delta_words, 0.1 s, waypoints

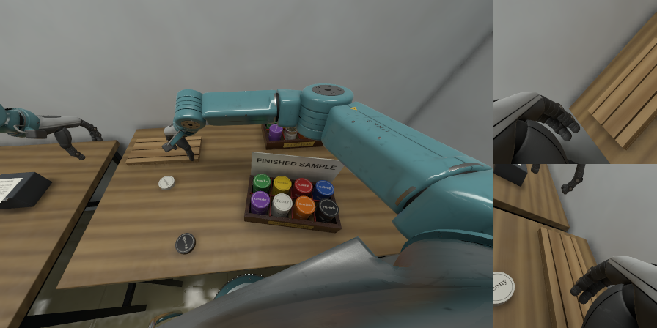R -213 408 379, 0 100 1, -77 0 64, 68, tips 15 5 124, 21 89 125, 4 88 125. L -500 373 368, 0 100 0, -4 0 -100, 65, tips 15 -7 125, 22 -87 125, 4 -86 125. Base. Head -20 51. Camera 516, 0 78 62, 100 0 0

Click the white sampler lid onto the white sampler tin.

R left 60 down 10 near 50 ccw 12 open 1t500500500i500500500m500500500 L up 1 tipaway 1 open 1t500500500m499499500 B500499500 E501500
